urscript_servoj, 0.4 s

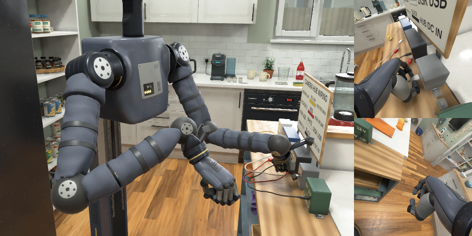R joints 21 38 -40 130 16 -92 51, 449 -165 139, 0 0 -100, 100 0 0, 4, tips 18 33 106, 18 61 108, 6 43 74, -10 40 66, -22 39 59. L joints 25 5 -15 77 -33 -103 125, 566 305 34, 36 16 -92, 39 -92 0, 4, tips 21 -33 107, 18 -59 108, 7 -45 63, -10 -44 56, -22 -42 51. Torso joints 874. Base. Camera 706 -844 607, -48 83 -30, 86 50 1
servoj([0.3724, 0.6578, -0.6899, 2.2635, 0.2835, -1.6107, 0.8948]) # right
rq_move(245) # right
set_thumb([0.018, 0.033, 0.106]) # right
set_index([0.018, 0.061, 0.108]) # right
set_middle([0.006, 0.043, 0.074]) # right
set_ring([-0.010, 0.040, 0.066]) # right
set_little([-0.022, 0.039, 0.059]) # right
servoj([0.4285, 0.0791, -0.2655, 1.3466, -0.5808, -1.8050, 2.1849]) # left
rq_move(244) # left
set_thumb([0.021, -0.033, 0.107]) # left
set_index([0.018, -0.059, 0.108]) # left
set_middle([0.007, -0.045, 0.063]) # left
set_ring([-0.010, -0.044, 0.056]) # left
set_little([-0.022, -0.042, 0.051]) # left
set_torso([0.874])
set_base([0.000, 0.000, 0.0000])

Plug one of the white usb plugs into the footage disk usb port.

servoj([0.3783, 0.6508, -0.6938, 2.2547, 0.2824, -1.6127, 0.8924]) # right
set_little([-0.021, 0.039, 0.059]) # right
servoj([0.4663, 0.0802, -0.2526, 1.2875, -0.5754, -1.7783, 2.1886]) # left
rq_move(255) # left
set_thumb([0.024, -0.060, 0.088]) # left
set_index([0.024, -0.036, 0.091]) # left
set_ring([-0.011, -0.044, 0.055]) # left
set_little([-0.021, -0.042, 0.051]) # left
set_base([0.000, 0.000, -0.0004])
